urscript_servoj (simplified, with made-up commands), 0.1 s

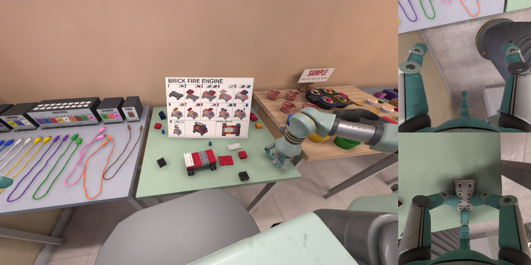R joints 109 91 -123 122 -126 93 -26, 311 -463 7, 0 0 -100, -86 -51 0, 23, tips 0 -19 133, 17 10 133, -16 10 133. L joints 132 74 -92 123 -120 151 -86, 299 367 290, 0 0 -100, 17 -98 0, 142, tips 0 82 147, 71 -41 147, -71 -41 147. Torso joints 269. Base. Head -18 45. Camera 100 -25 527, 67 -22 -71, -31 -95 0
right: servoj([1.8981, 1.5902, -2.1412, 2.1379, -2.2016, 1.6311, -0.4591])
right: rq_move(214)
right: set_thumb([0.000, -0.019, 0.133])
right: set_index([0.017, 0.010, 0.133])
right: set_middle([-0.016, 0.010, 0.133])
left: servoj([2.3013, 1.2885, -1.6117, 2.1539, -2.0973, 2.6335, -1.5031])
left: rq_move(0)
left: set_thumb([0.000, 0.082, 0.147])
left: set_index([0.071, -0.041, 0.147])
left: set_middle([-0.071, -0.041, 0.147])
set_torso([0.269])
set_base([0.000, 0.000, 0.0000])
set_head([-0.3126, 0.7838])

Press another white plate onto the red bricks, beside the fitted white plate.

right: servoj([1.8975, 1.5876, -2.1415, 2.1408, -2.2011, 1.6308, -0.4531])
right: rq_move(220)
right: set_thumb([0.000, -0.019, 0.132])
right: set_index([0.015, 0.008, 0.131])
right: set_middle([-0.015, 0.009, 0.131])
set_base([0.000, 0.000, 0.0003])
